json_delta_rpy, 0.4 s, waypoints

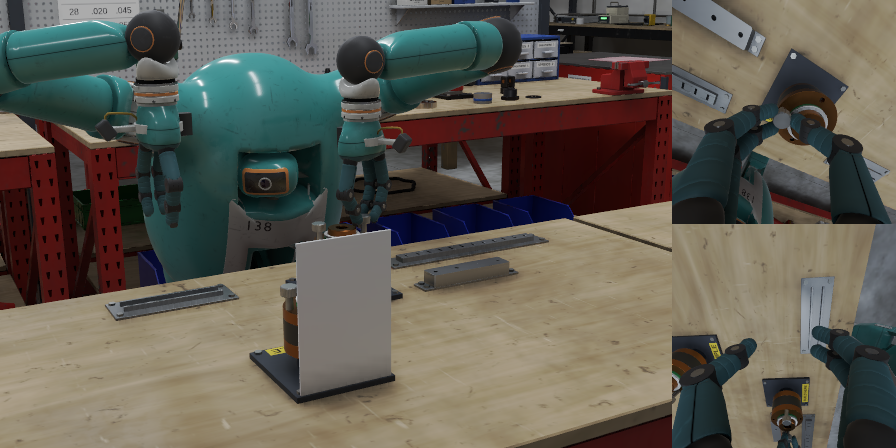R 436 -302 1026, 1 -1 -100, -100 0 -1, 61, tips 0 -40 146, 12 38 147, -12 38 147. L 444 8 981, 0 0 -100, 45 -89 0, 11, tips 0 15 145, 12 -14 146, -12 -13 146. Base. Camera 1627 -631 1320, -86 43 -26, 45 89 -2

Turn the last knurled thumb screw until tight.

{"right": {"position": {"x": 0.2, "y": 0.2, "z": 0.3}, "grip": 0.49, "thumb": {"thumb_x": 0.0, "thumb_y": -0.5, "thumb_z": 0.0}, "index": {"index_x": 0.0, "index_y": 0.4, "index_z": 0.0}, "middle": {"middle_x": 0.0, "middle_y": 1.2, "middle_z": 0.0}}, "left": {"position": {"x": -1.4, "y": 1.3, "z": -0.1}, "rotation": {"roll": 0.0, "pitch": 0.0, "yaw": -53.6}, "grip": 0.00, "thumb": {"thumb_x": 0.0, "thumb_y": -10.9, "thumb_z": -4.2}, "index": {"index_x": 0.0, "index_y": 7.5, "index_z": -2.8}, "middle": {"middle_x": 0.0, "middle_y": 7.7, "middle_z": -2.8}}}
